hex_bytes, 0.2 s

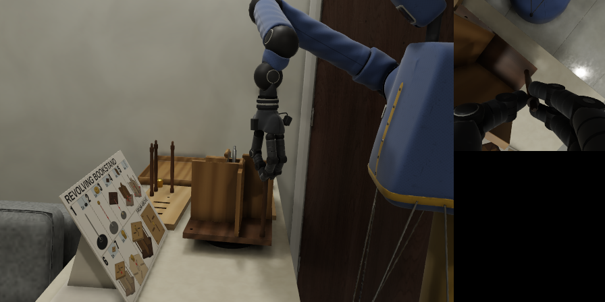R 122 331 1119, 3 100 -6, 51 -7 -86, 0, tips 0 -13 176, 15 8 177, -15 11 178. Base. Camera 581, 1 24 97, 100 -4 0

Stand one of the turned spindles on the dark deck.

800800800800800800FFF800786821800883813800878816800800800
